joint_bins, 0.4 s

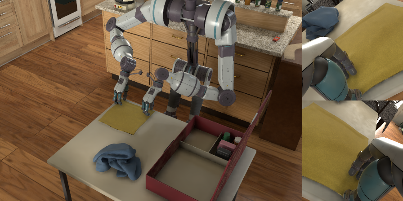R joints -4 60 -26 134 10 -63 59, 402 -279 25, -1 0 -100, 100 -1 -1, 34, tips 21 31 153, 30 85 155, 6 85 154. L joints 16 16 -57 125 -17 -95 55, 395 -73 26, -1 1 -100, -100 0 1, 34, tips 22 -31 153, 29 -85 155, 6 -86 154. Torso joints 553. Base. Camera 1819 787 1360, -69 -41 -60, -52 86 1

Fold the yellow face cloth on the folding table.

128 127 127 126 127 129 128 73 128 128 128 128 128 128 128 128 128 127 128 128 126 128 130 129 74 128 128 128 128 128 128 128 128 128 128 128 128 128
